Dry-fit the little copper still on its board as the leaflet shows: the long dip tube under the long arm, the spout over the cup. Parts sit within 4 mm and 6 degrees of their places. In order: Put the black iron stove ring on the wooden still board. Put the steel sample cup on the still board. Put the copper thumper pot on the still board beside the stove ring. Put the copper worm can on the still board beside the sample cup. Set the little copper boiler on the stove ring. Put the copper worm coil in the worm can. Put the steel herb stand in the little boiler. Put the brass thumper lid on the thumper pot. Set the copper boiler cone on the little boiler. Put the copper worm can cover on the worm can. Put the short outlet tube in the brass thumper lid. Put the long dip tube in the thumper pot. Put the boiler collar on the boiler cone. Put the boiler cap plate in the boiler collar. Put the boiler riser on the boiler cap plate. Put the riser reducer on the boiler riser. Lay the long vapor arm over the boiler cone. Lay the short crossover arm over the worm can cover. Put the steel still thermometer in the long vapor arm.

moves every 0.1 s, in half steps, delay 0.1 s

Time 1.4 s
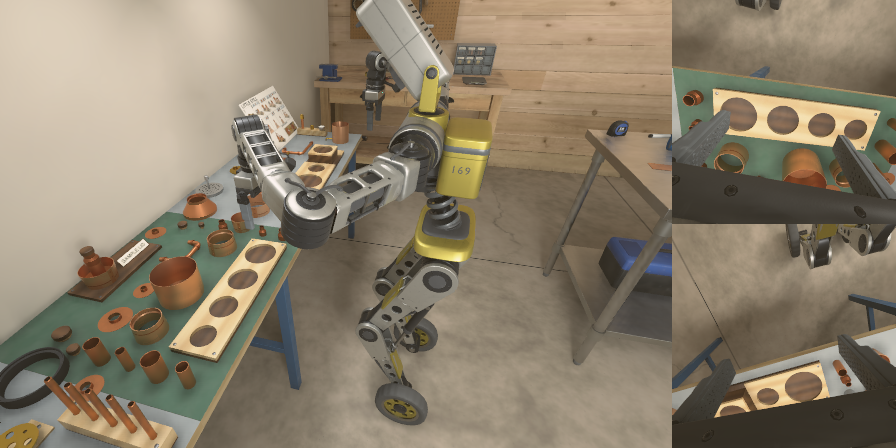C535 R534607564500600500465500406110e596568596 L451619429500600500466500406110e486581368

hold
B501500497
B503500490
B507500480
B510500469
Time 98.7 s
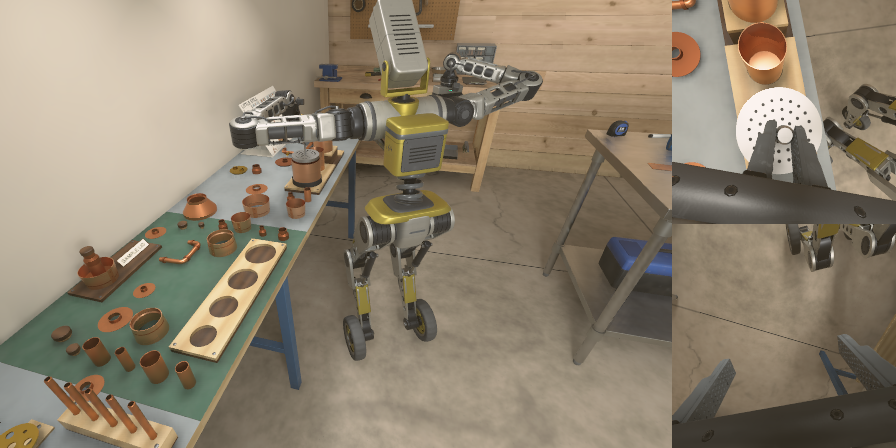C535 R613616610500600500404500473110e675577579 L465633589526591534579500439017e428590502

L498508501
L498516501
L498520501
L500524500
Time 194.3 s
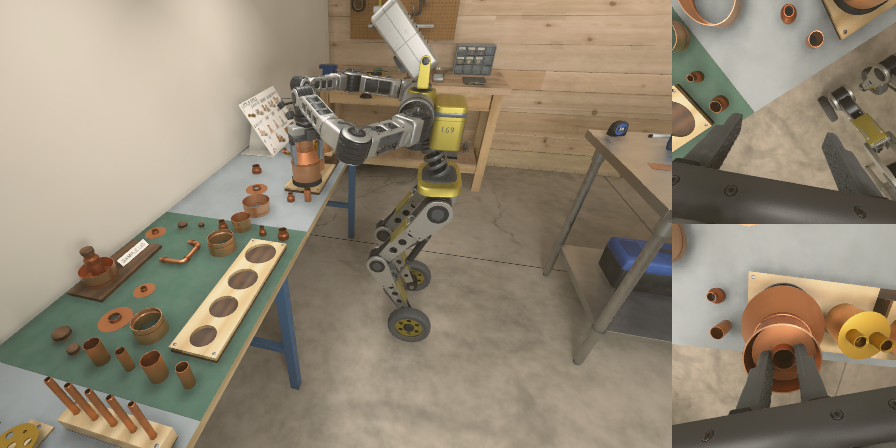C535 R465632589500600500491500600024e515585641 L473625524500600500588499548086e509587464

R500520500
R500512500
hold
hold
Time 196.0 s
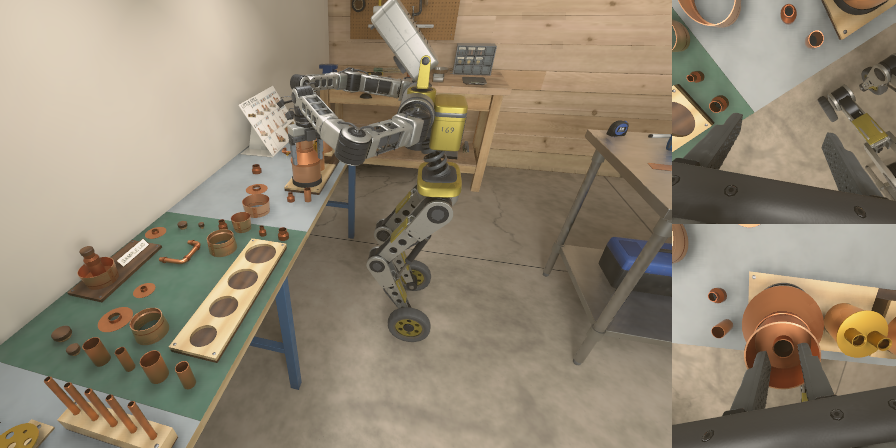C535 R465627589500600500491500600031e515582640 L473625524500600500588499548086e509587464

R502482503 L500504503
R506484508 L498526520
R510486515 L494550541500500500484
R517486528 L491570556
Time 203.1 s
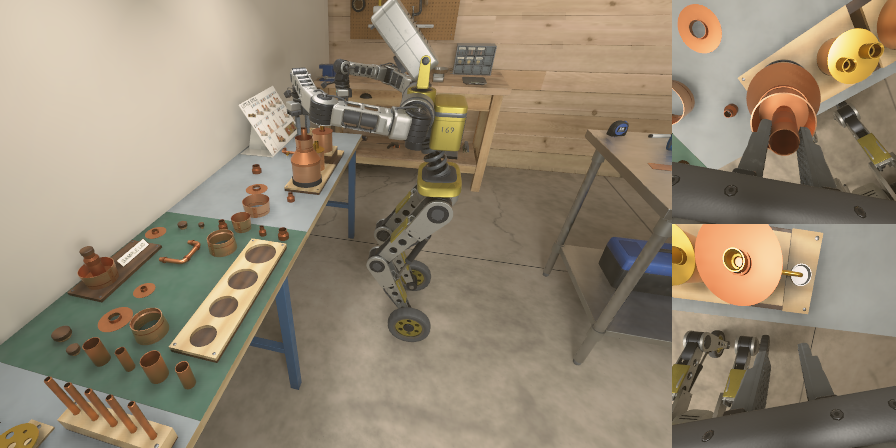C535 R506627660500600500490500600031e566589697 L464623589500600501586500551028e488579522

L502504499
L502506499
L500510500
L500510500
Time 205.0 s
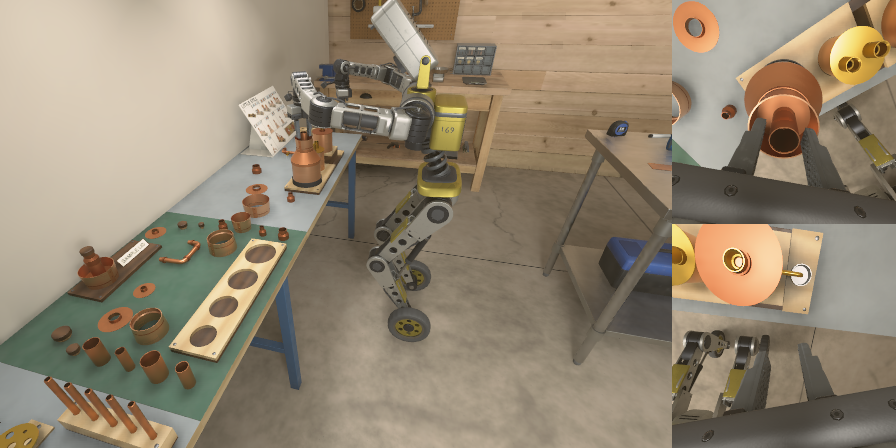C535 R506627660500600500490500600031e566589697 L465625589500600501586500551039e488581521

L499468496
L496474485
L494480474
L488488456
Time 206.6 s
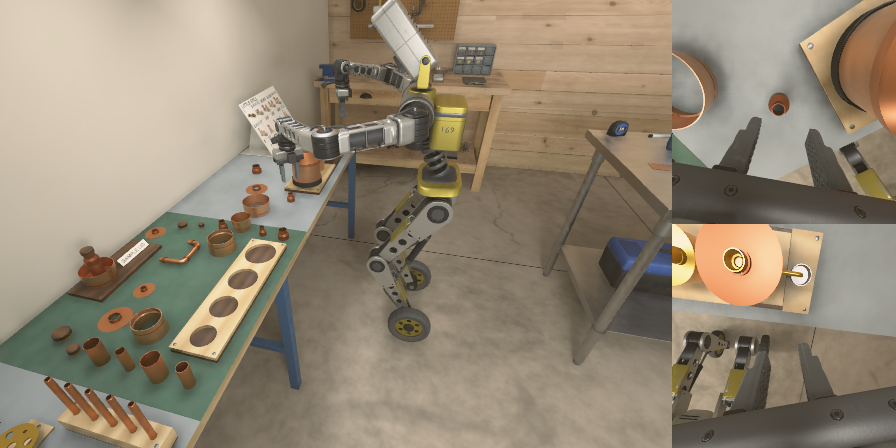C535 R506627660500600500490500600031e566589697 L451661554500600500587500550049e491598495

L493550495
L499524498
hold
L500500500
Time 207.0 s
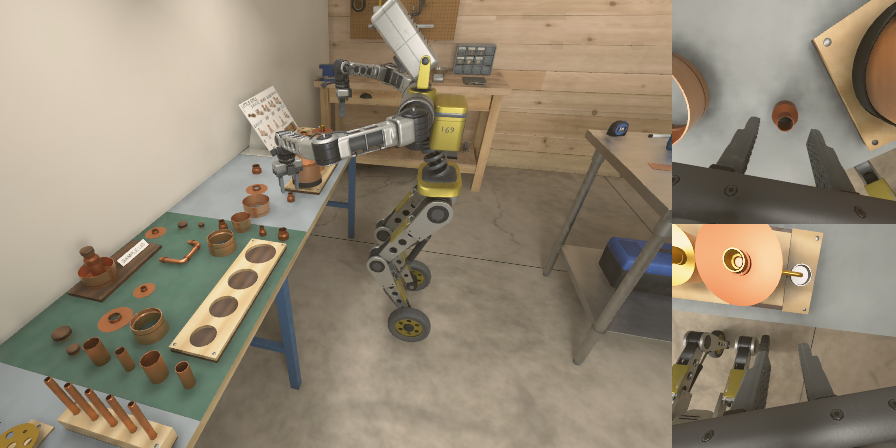C535 R506627660500600500490500600031e566589697 L450670553500600500587500550051e491603495

hold
L500504500
L500526503
L499548506
L500552503
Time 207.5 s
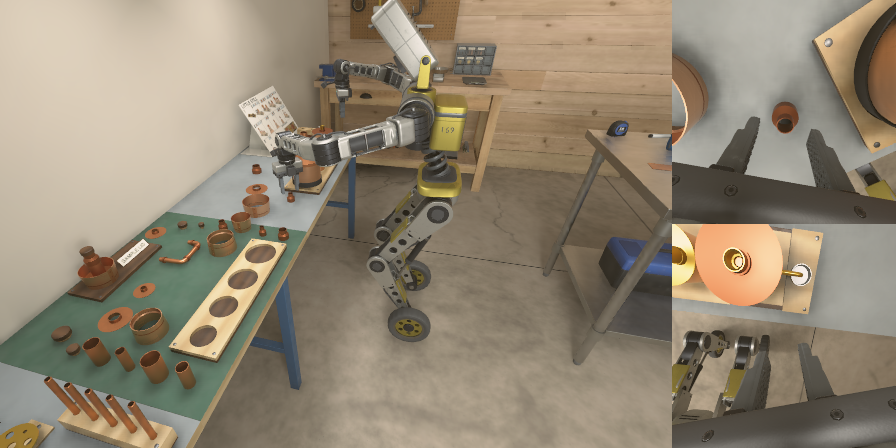C535 R506627660500600500490500600031e566589697 L450672553500600500587500550051e491604496

L500544500
L500526500
hold
hold
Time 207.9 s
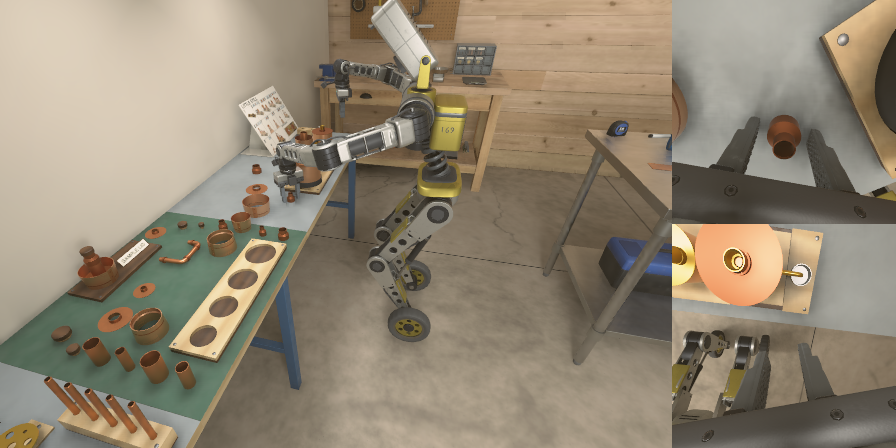C535 R506627660500600500490500600031e566589697 L450681554500600500587500550051e491608498

L500500500500500500466
hold
hold
hold
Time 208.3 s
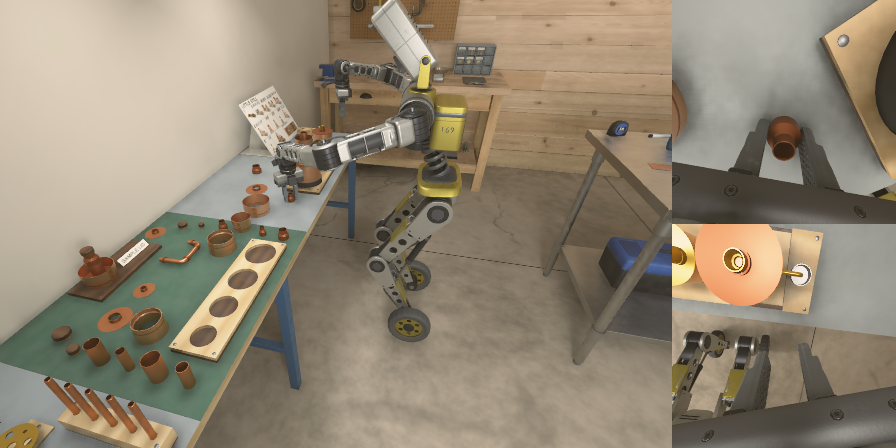C535 R506627660500600500490500600031e566589697 L450681554500600500587500550032e491608498

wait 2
L500470500
L501438502e495464491
L506414508
L510404513
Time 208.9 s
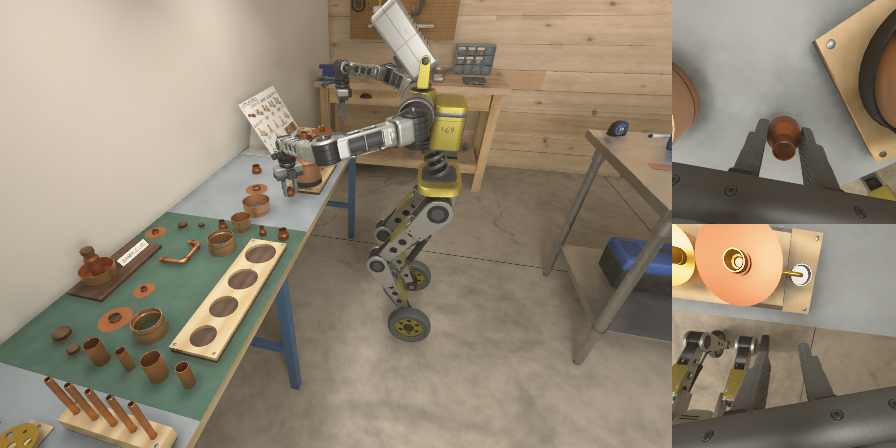C535 R506627660500600500490500600031e566589697 L450670555500600500587500550032e491602496

L513398523
L517400530
L519402533499498498500
L516402533
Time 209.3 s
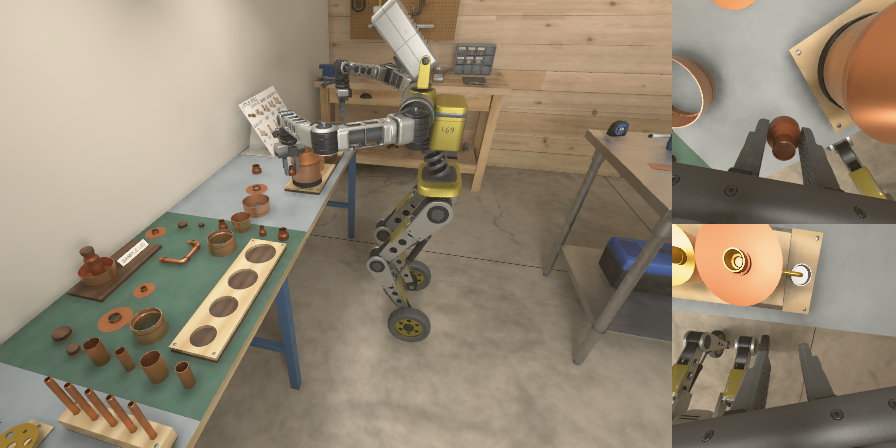C535 R506627660500600500490500600031e566589697 L453651560500600500587500550032e490595497

L516402536
L516404539
L518408545500498500500
L520416551
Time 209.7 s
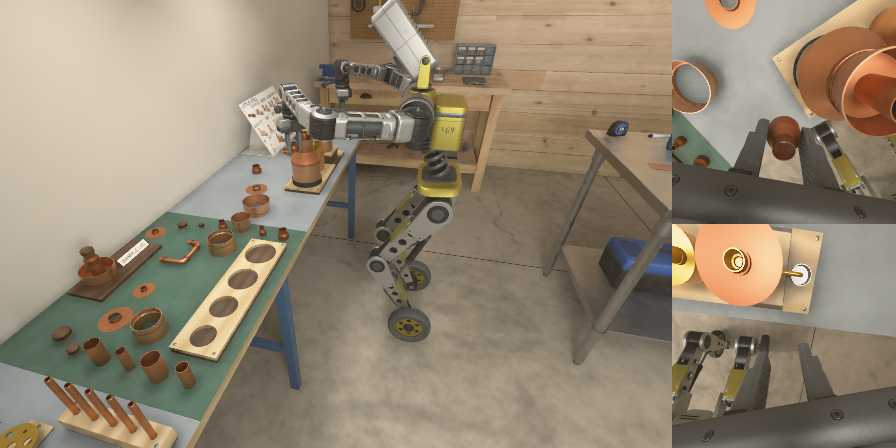C535 R506627660500600500490500600031e566589697 L457629568500600500586500551032e489585503

L520438553
L520460553
L516480546
L513494538
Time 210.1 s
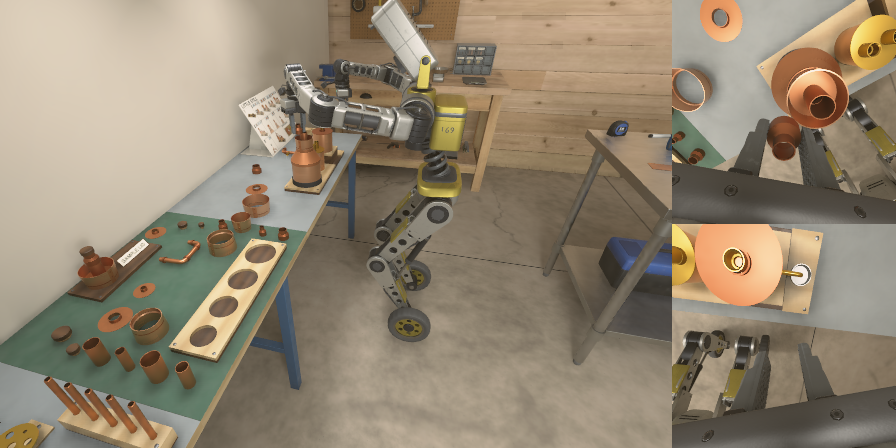C535 R506627660500600500490500600031e566589697 L461617579500600500586500551032e488578514

L511502532
L511506530
L510512528
L507514525
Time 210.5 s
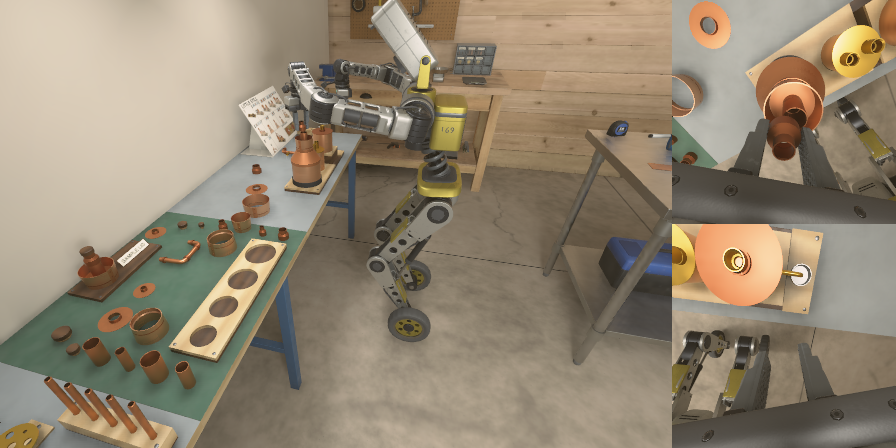C535 R506627660500600500490500600031e566589697 L464617587500600500586500551032e488577520

L505508516
hold
hold
hold
L502502499
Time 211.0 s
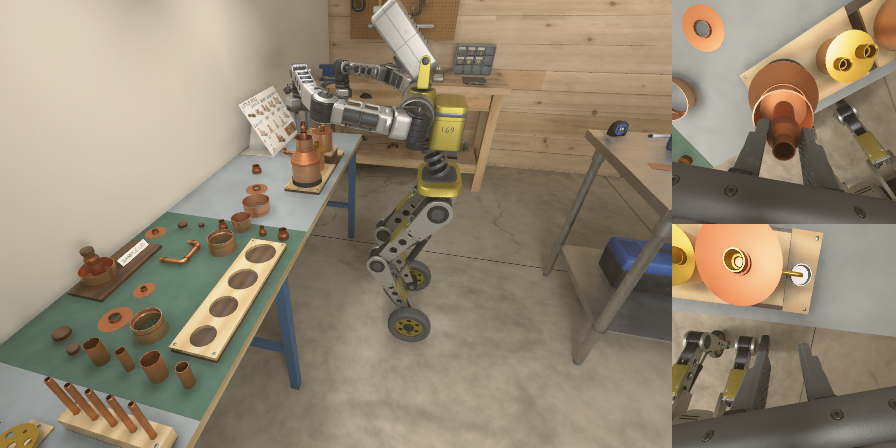C535 R506627660500600500490500600031e566589697 L464619589500600500586500551032e488578523

L502504499
L500508497
L499510498
L500510500
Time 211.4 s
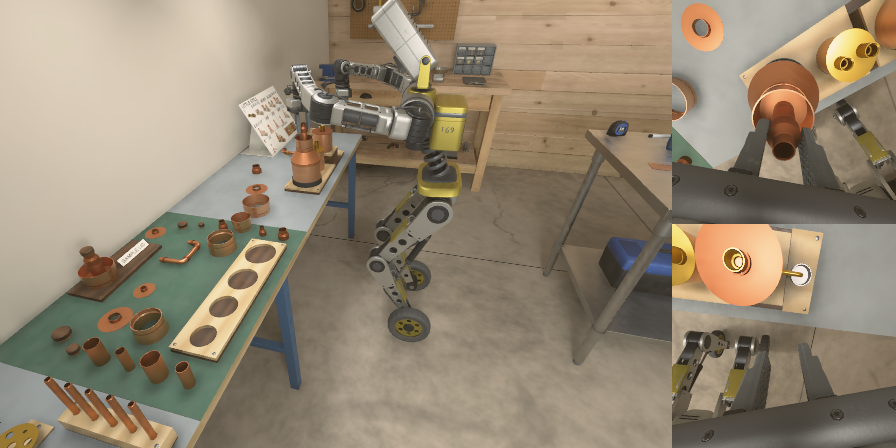C535 R506627660500600500490500600031e566589697 L465620589500600500586500551032e488579522

L500508500
L500510500
L500510500
L500510500
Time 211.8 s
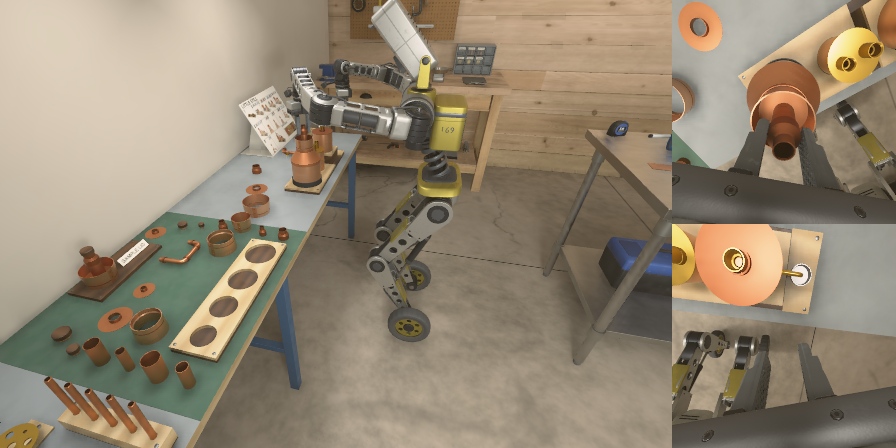C535 R506627660500600500490500600031e566589697 L465622589500600500586500551032e488580522

L500510500
L500508500
hold
hold
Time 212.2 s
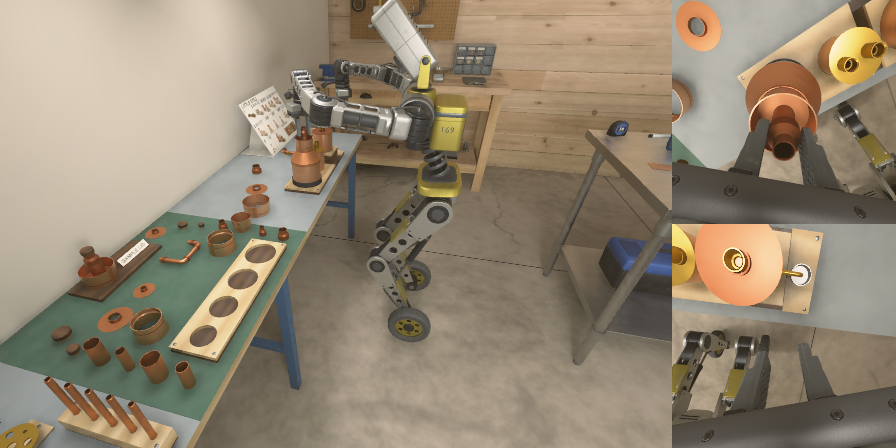C535 R506627660500600500490500600031e566589697 L465624589500600500586500551032e488581522

L500502500500500500511
hold
hold
hold
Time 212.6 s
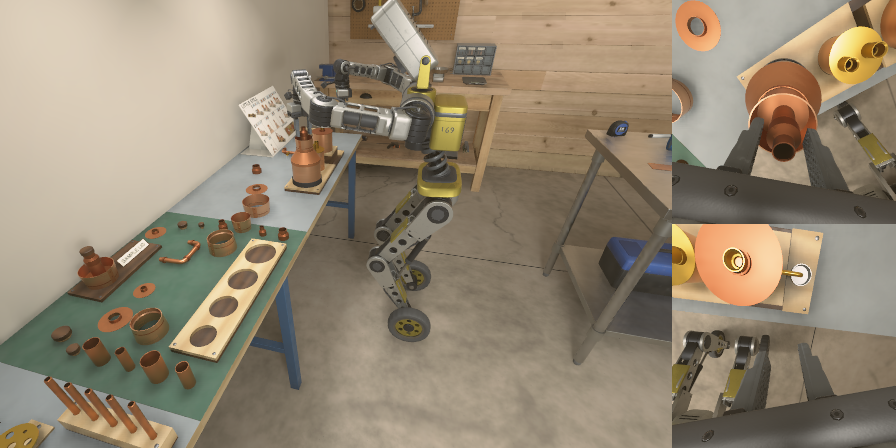C535 R506627660500600500490500600031e566589697 L465624589500600500586500551043e488581522

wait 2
L500482500
L500464500
L500458500
L500460497
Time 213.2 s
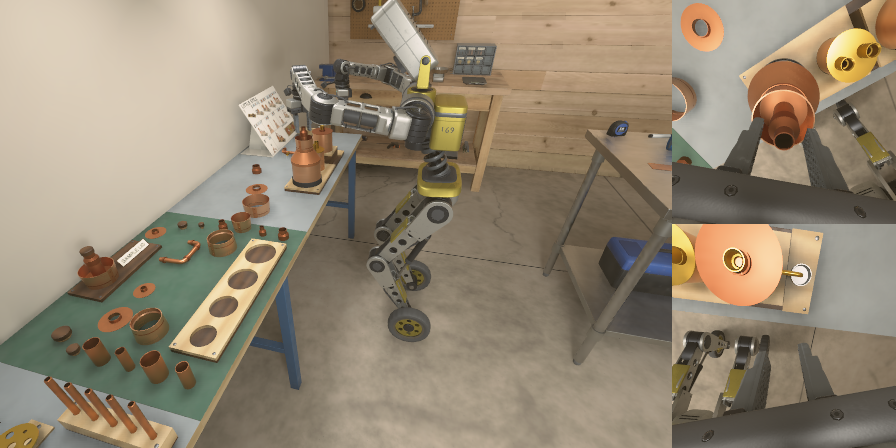C535 R506627660500600500490500600031e566589697 L465619589500600500586500551043e488579522

L503466485
L506474469e503480472
Re503494500 L507478448e506472447
L509482431500498500500e508476430
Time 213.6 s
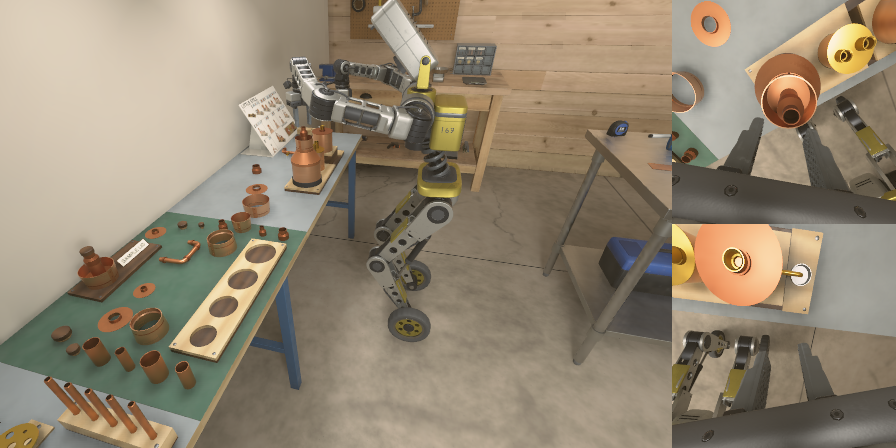C535 R506627660500600500490500600031e566588697 L466612582500600500586500551043e489573516

L510490410e512492409
L512500396
L512510390
L512516390
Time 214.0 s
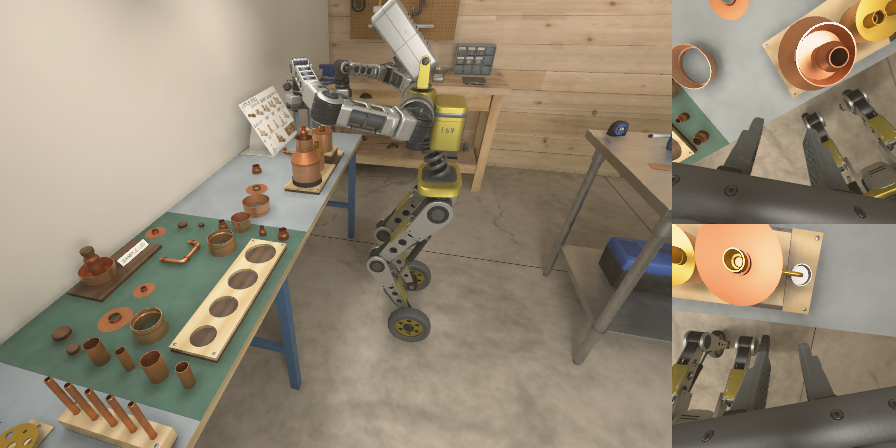C535 R506627660500600500490500600031e566588697 L468611561500600500585500552043e493574495

L512522390500498500500
L514524392
L513524395
L513520400
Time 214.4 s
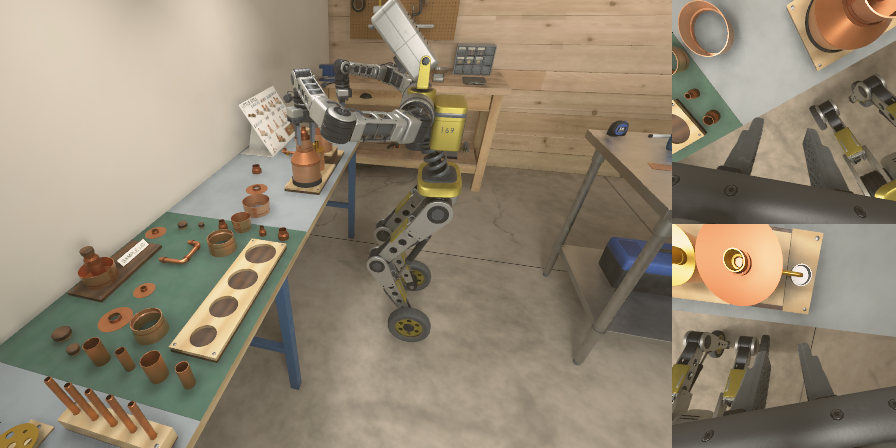C535 R506627660500600500490500600031e566588697 L471616537499600501585500553043e503580474

L512514422
L510510446
L506506472499498498500
L501502492
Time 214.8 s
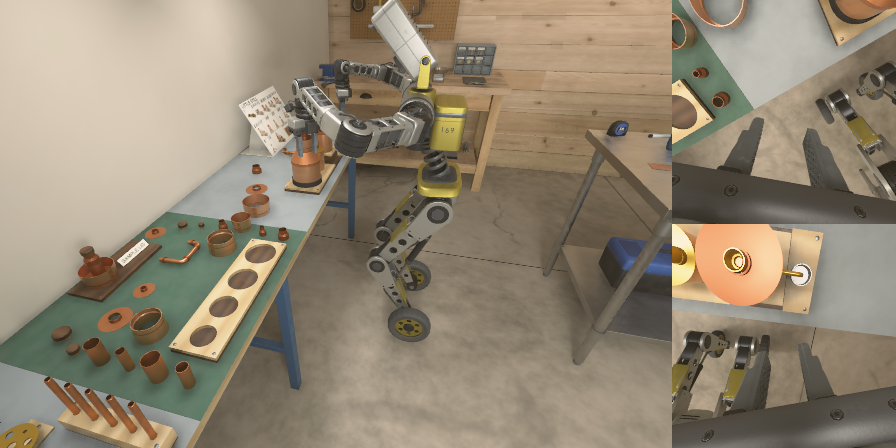C535 R506627660500600500490500600031e566588697 L474619524499600501585500553043e509583465

hold
hold
hold
B507500500
B520500499
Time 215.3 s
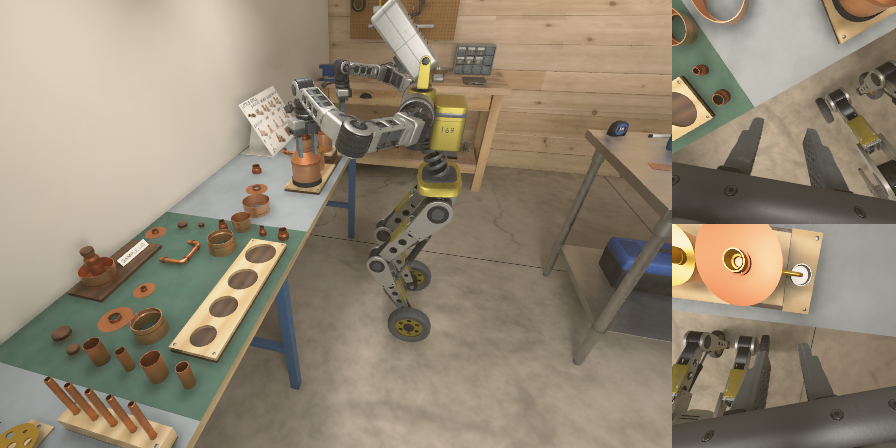C535 R505627660500600500490500600031e565588697 L473619524500600500584500554043e509583465

B534500498
B546500497
B554500497
B558500497
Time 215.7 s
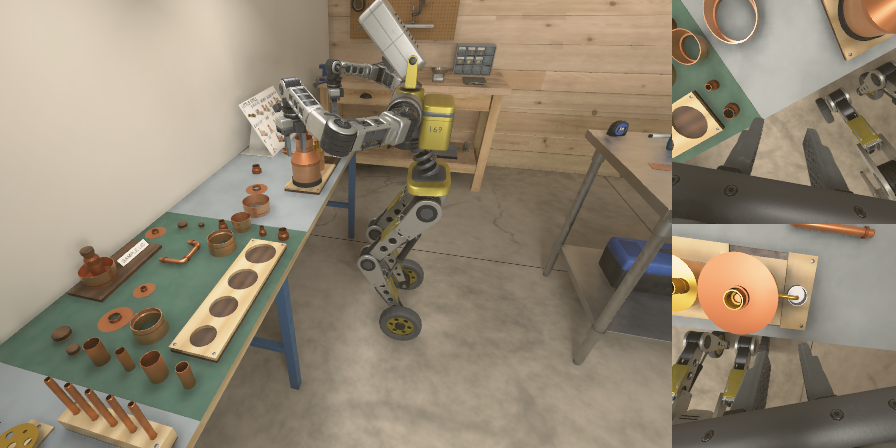C535 R490627665500600500491500600031e548588702 L457619529500600500585500553043e490583470

B559500497
B557500497
B550499497
B540499498
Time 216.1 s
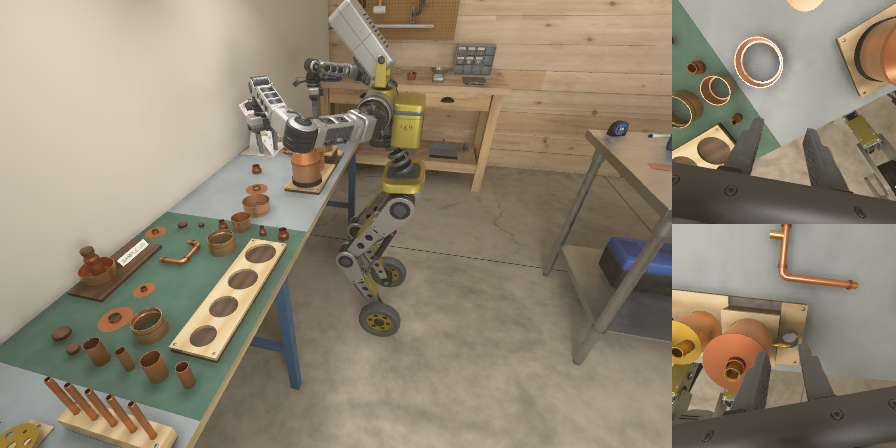C535 R469627671500600500492500600031e530588707 L435619535500600500585500552043e470583475

B528500498
B514500499
hold
hold
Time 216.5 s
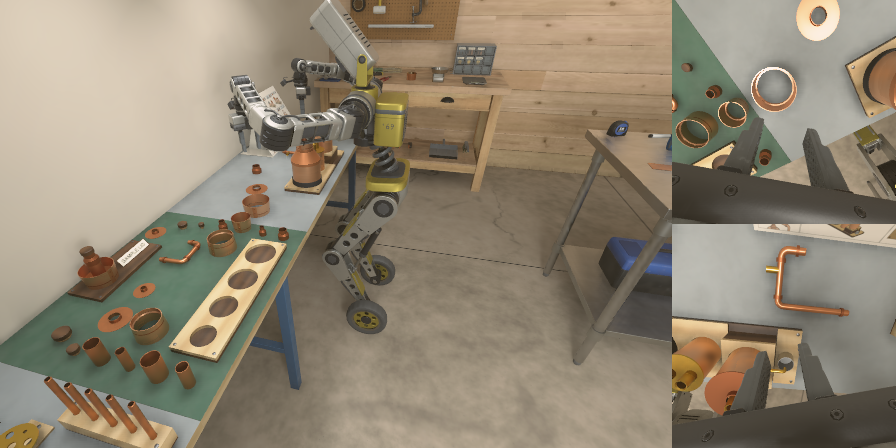C535 R456627675500600500492500600031e517588710 L421619539500600500586500552043e457583479

hold
hold
hold
hold
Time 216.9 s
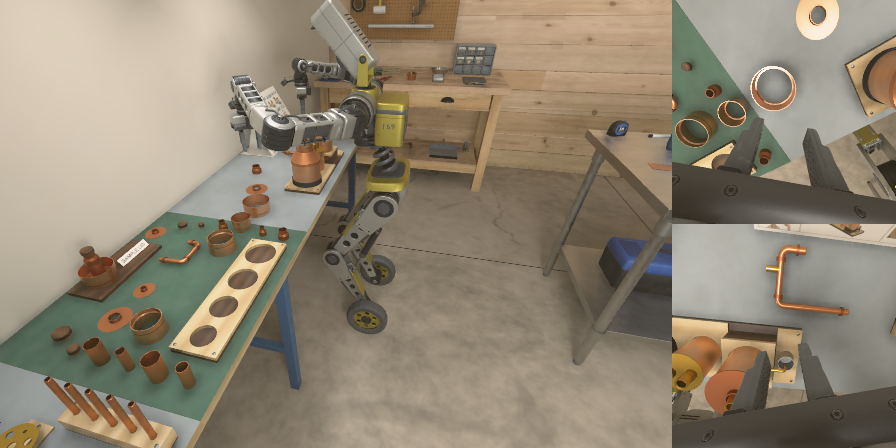C535 R457627675500600500492500600031e518588710 L422619539500600500585500552043e457583479

R490512478499518508500
R481524457501536517500
R476534450503548523500
R475542459506558526500
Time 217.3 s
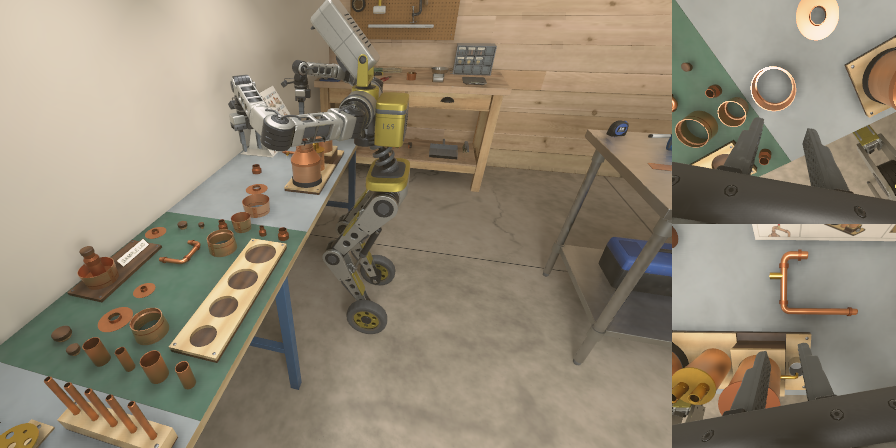C535 R455630670494600501506499600031e517589710 L422619539500600500585500552043e457583479

R477548475507562528500
R483548491510562528500
R488548507514562524500
R492546522517562522500
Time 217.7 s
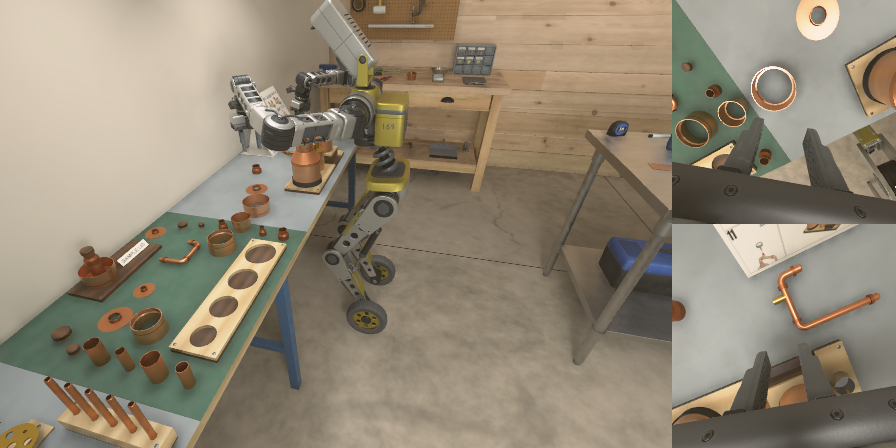C535 R450641664475595517554499584031e511593708 L422619539500600500585500552043e457583479

R497542531519562521500e473514488
R502540534521562519500
R504538537524564517500
R508538542526564513500
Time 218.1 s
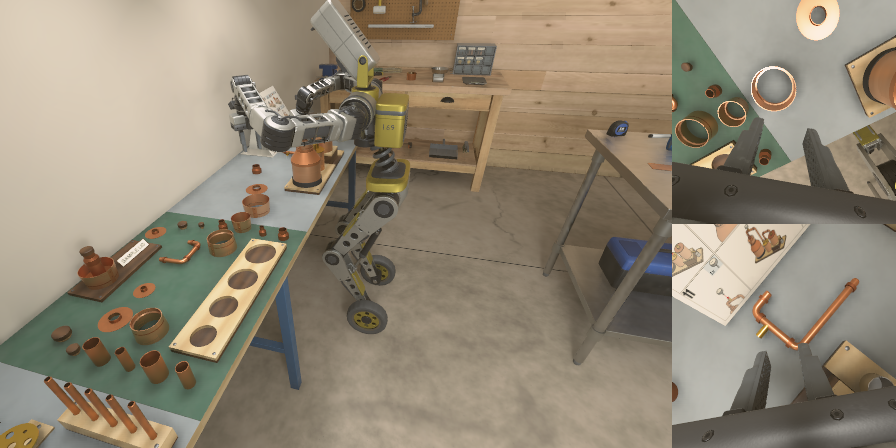C535 R449649670474588539583500556031e507596706 L422619539500600500585500552043e457583479

R509538544527562509500e452506472
R514540543528562506500e451492470
R518542542528560503500e448486467
R523546538526556500500e453494466
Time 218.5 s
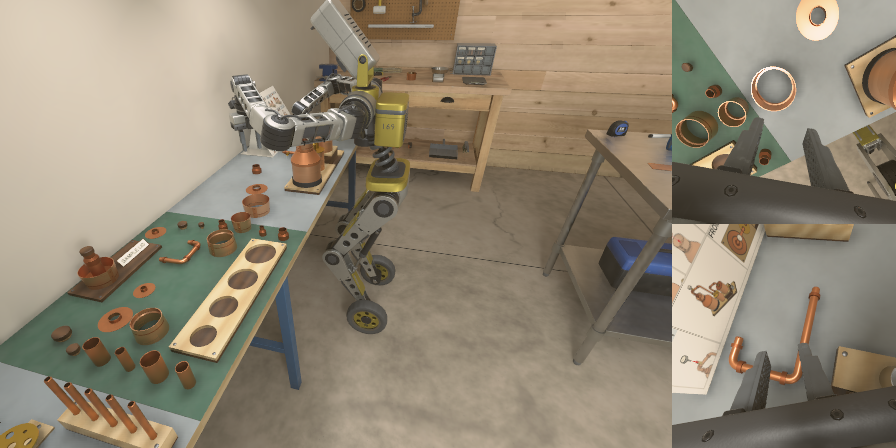C535 R452659681497574567600500505031e494598698 L422619539500600500585500552043e457583479

R517542525520544499500e462510469
R512536508513530497500
R507524499506514498500
R502508499
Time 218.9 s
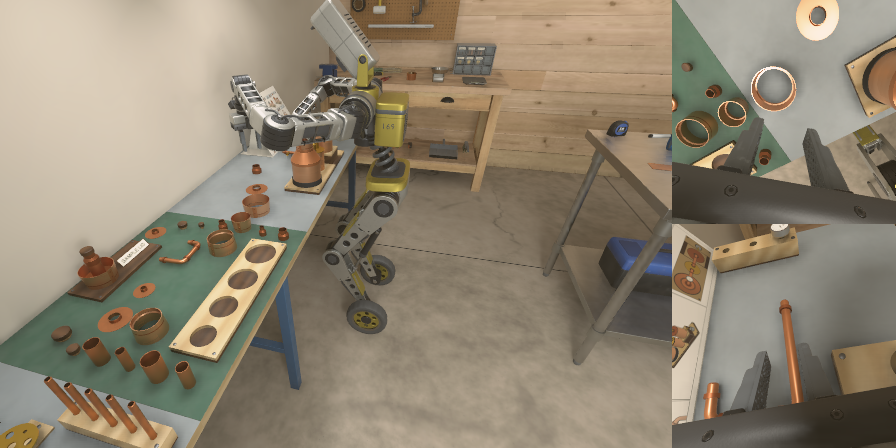C535 R455668685519564574597500476031e488601693 L422619539500600500585500552043e457583479

R500500500500500500500
hold
R500504500
R503526500
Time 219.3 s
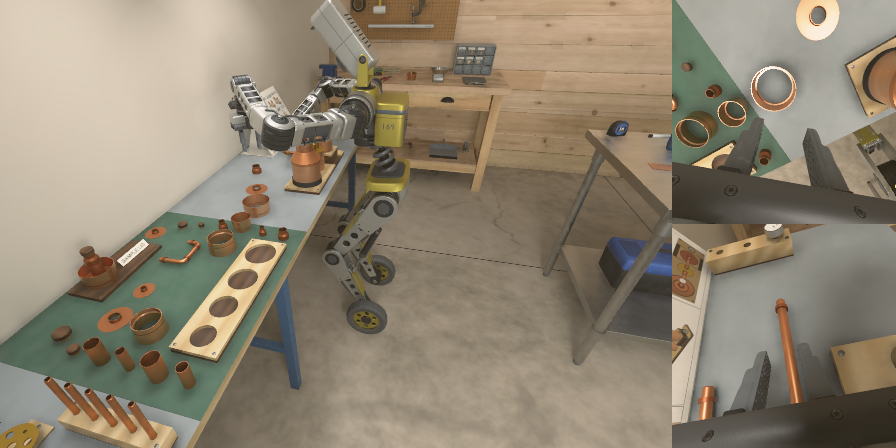C535 R455668685519564574597500475031e488601693 L422619539500600500585500552043e457583479

R503548500
R503552500
R500542500
R500524500498502501500
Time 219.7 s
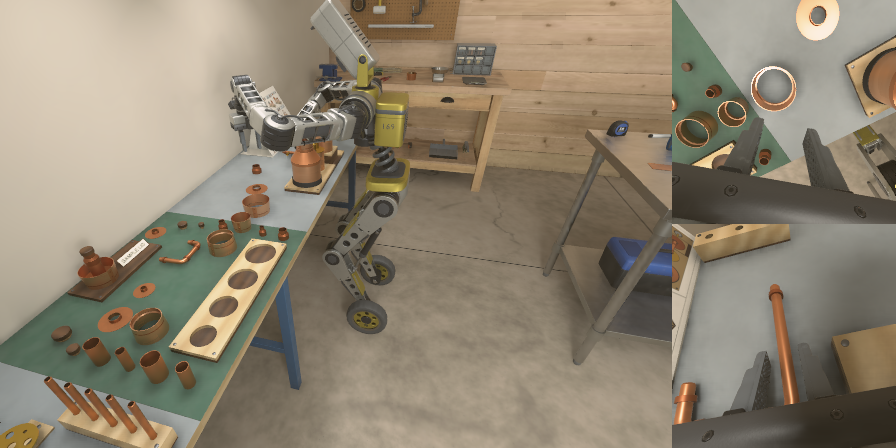C535 R456678685519564574597500475031e487606691 L422619539500600500585500552043e457583479

hold
R500500500500500500500
hold
R500500500500500500469
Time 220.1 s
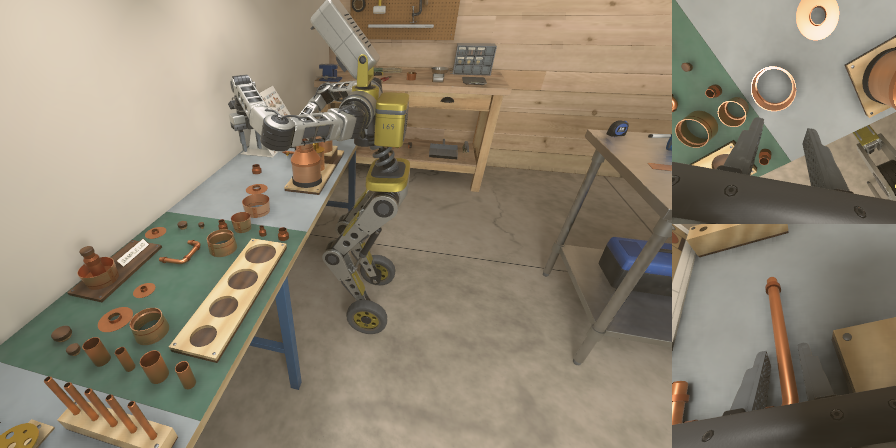C535 R456680685519564574597500475031e487607691 L422619539500600500585500552043e457583479

hold
hold
hold
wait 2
R498470497494494502500
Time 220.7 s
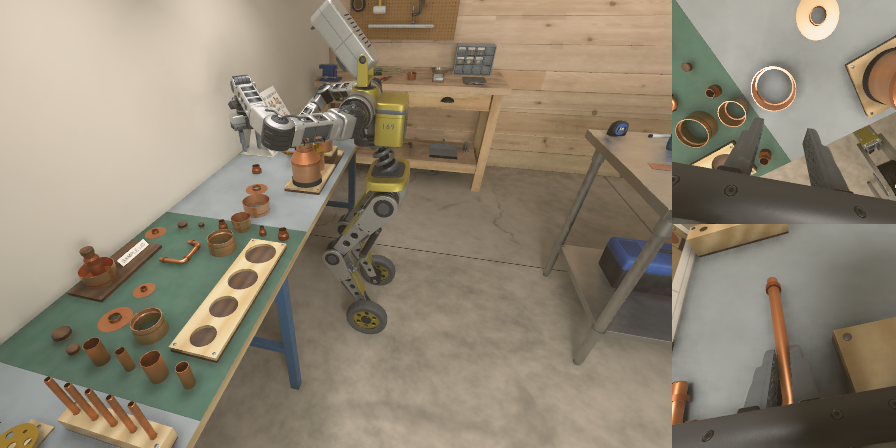C535 R456680685520564574597500475014e487607691 L422619539500600500585500552043e457583479

R495438494487486503500
R493416482475476504500
R493408469465466505500
R491410451458458502500e552438540 Le500500500
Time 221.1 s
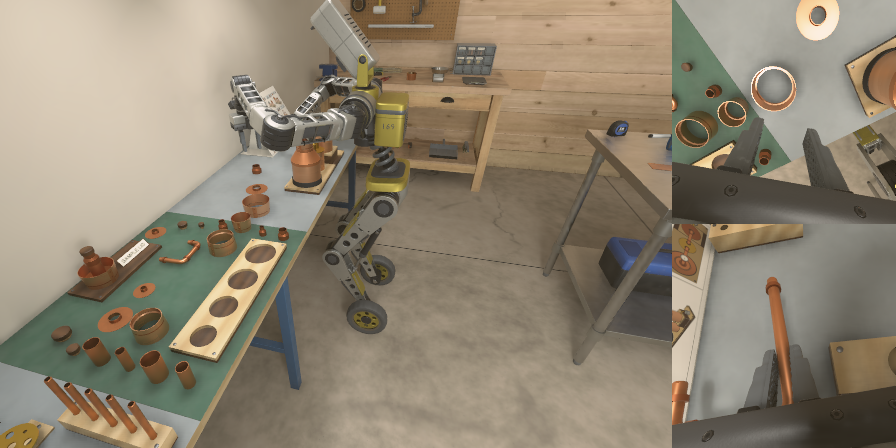C535 R454663681505577563600500493014e495596699 L422619539500600500585500552043e457583479

R493420437453452499500e551448531
R497430428451450493500e546464525
R501436425451452490500e539472520
R506440424452452485500
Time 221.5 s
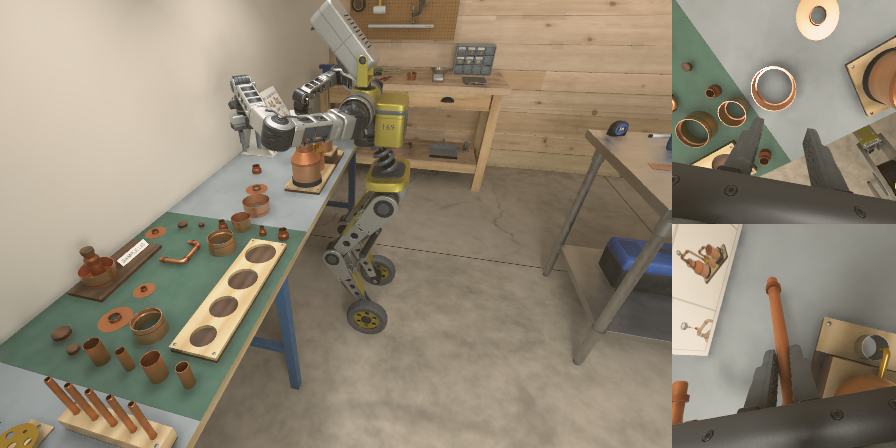C535 R454649668492593535597499525014e503589704 L422619539500600500585500552043e457583479

R513442426454450481500
R515440429456450477500
R521438430458452472500
R522436428461452467500
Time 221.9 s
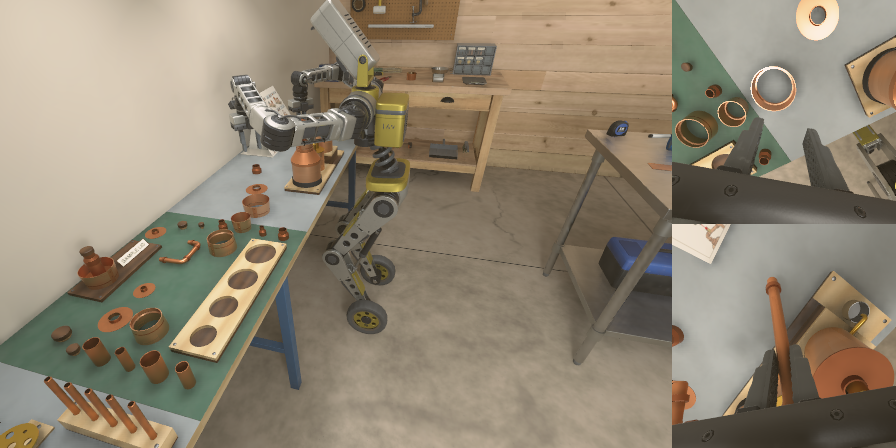C535 R457635652501600500580500560014e506585706 L422619539500600500585500552043e457583479

R527436428466450463500
R533434425468450459500
R535434426472452458500
R532448431480460465500
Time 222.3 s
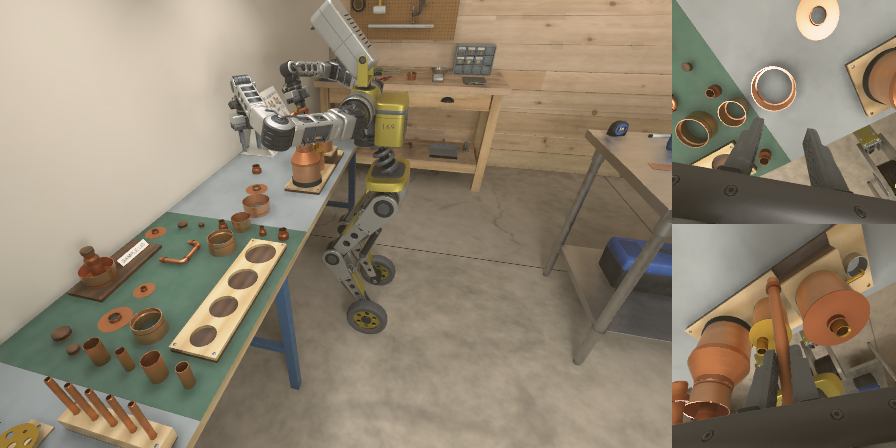C535 R464621636533592481552499586014e497583700 L422619539500600500585500552043e457583479

R527464440486470473500
R522478454489480480500e468484467
R517488463493486485500e480476475
R512496467497490490500
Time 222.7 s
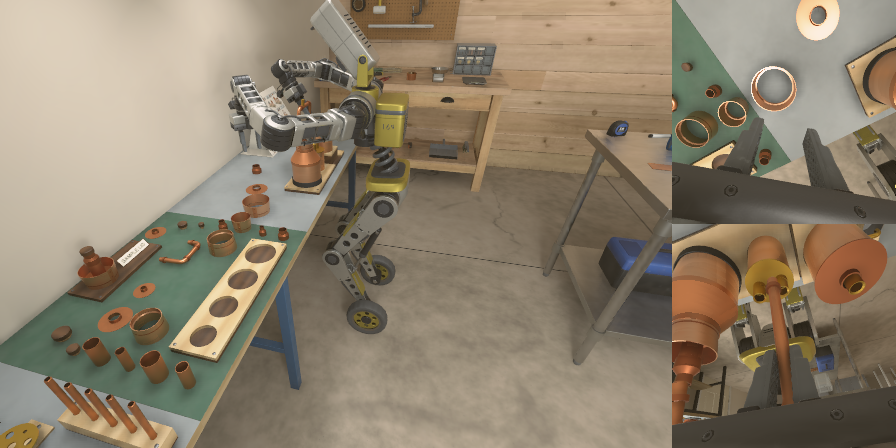C535 R470614624555581482531500595014e485579689 L422619539500600500585500552043e457583479

R511502468497490490500
R510508471495492491500
R510510477497494493500
R507506487499496496500
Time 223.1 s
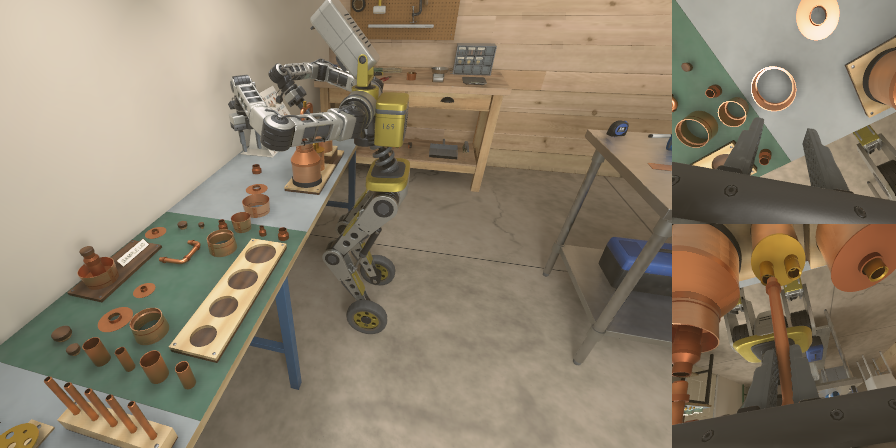C535 R472615617562577484525500597014e480581684 L422619539500600500585500552043e457583479

hold
hold
hold
R497502500
R496504498
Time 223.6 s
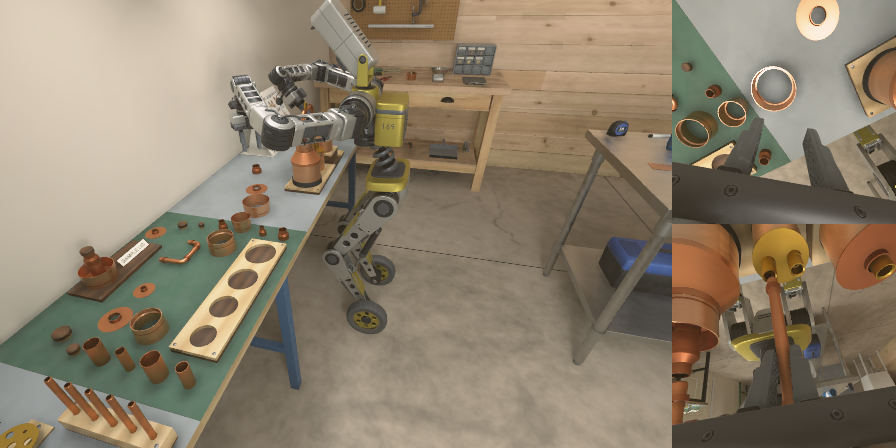C535 R473615617562577485524499597014e480581684 L422619539500600500585500552043e457583479

R497508500
R497508500
R498510501498502501500
R500510500
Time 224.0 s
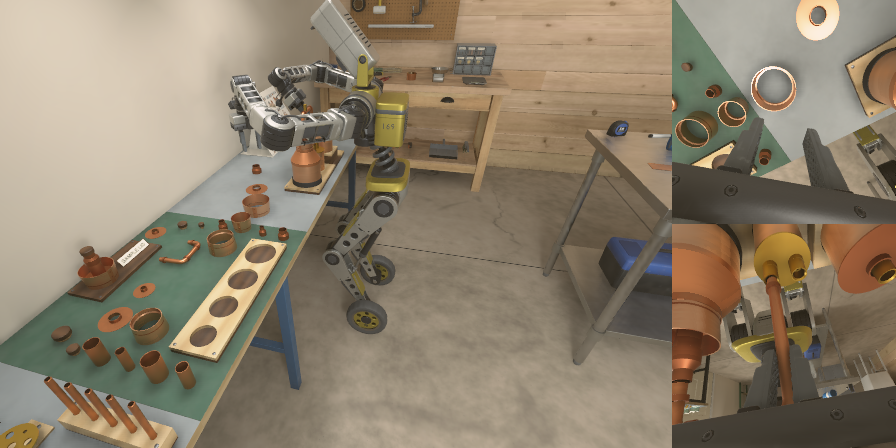C535 R472617617562577485524499597014e480582683 L422619539500600500585500552043e457583479

R500510500
R500510500
R500508500
R500508500
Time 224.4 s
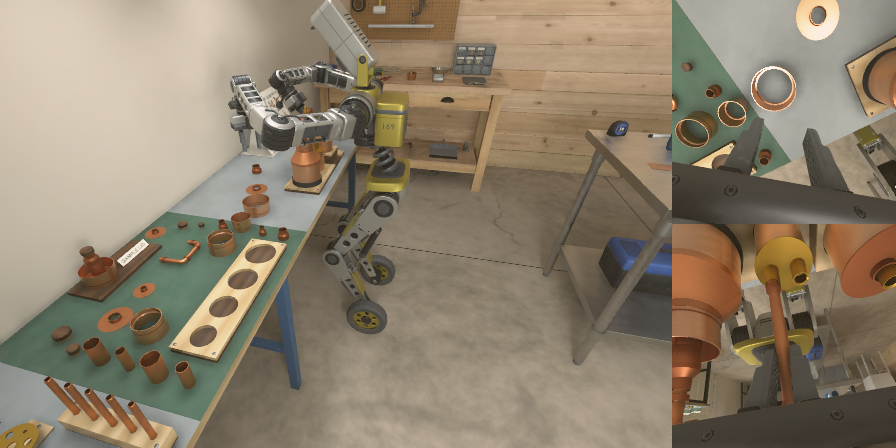C535 R472620617562577484525500597014e480583684 L422619539500600500585500552043e457583479

R500506500
hold
hold
R500502500500500500511
hold
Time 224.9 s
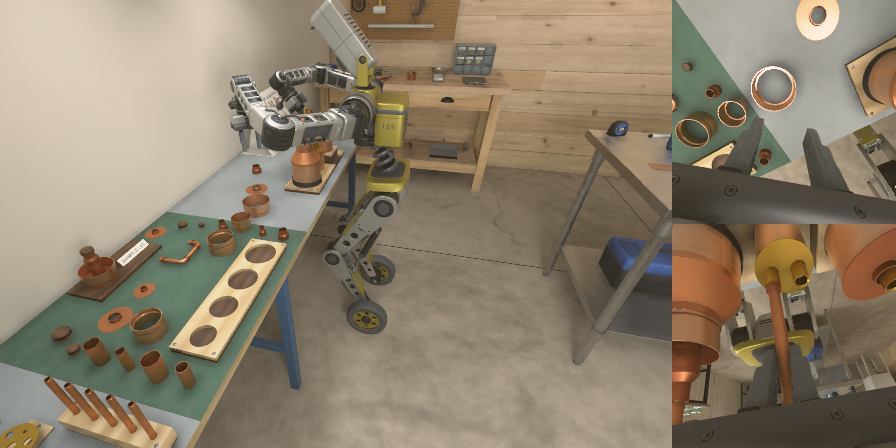C535 R472621617562577484525500597014e480584684 L422619539500600500585500552043e457583479

hold
hold
hold
hold
R485482504 L485512478504496502500
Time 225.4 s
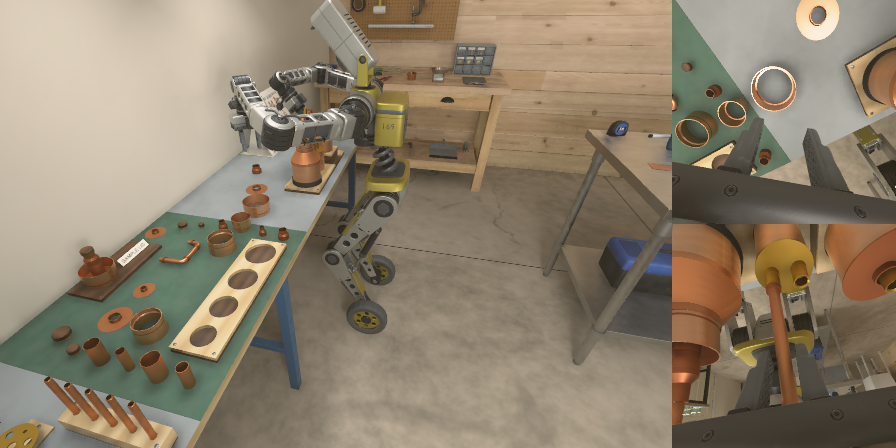C535 R472621617562577484525500597025e480584684 L422619539500600500585500552043e457583479

R471464508 L467526455507492505500
R468460511e497466487 L454538437511488507500
R472466520501498502500e505456493 L448542429515484509500
R479476545503500507500e522452511 L446542426517480512500
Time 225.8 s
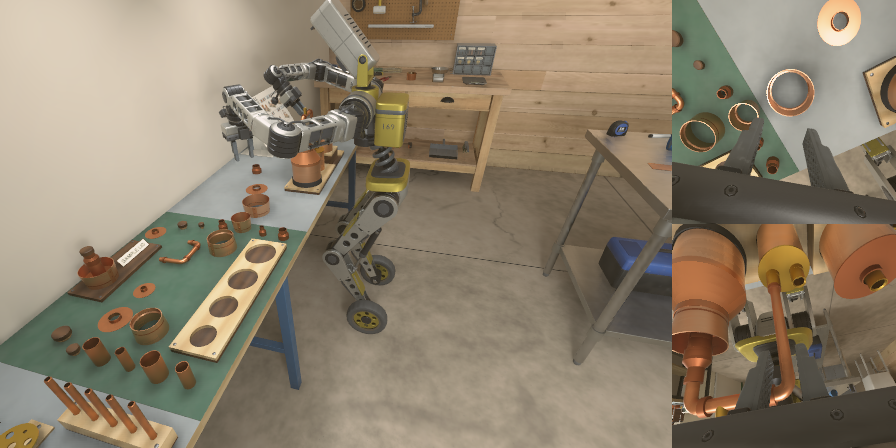C535 R466613620562577485525500597025e480577682 L413626527495600508580499559043e465587472

R482486571503502513500e541456532 L443542425518478516496
R484492592504502517500e555460543 L443540425518478519500
R489496601507500522500e561468548 L444538427518476519500
R493502603507500525500e564486551 L446536426518476519500
